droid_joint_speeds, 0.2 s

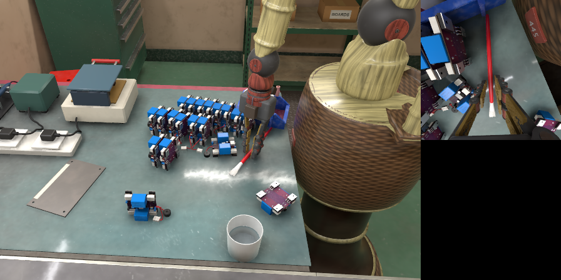R joints -7 -7 66 112 41 8 -94, 333 60 22, 4 9 -99, -87 50 1, 20. Torso joints 247. Camera 407 876 722, 5 -77 -64, -100 -6 0

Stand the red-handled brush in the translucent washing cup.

[0.00, 0.00, 0.00, 0.00, 0.00, 0.00, 0.00, 1.00, 0.000]
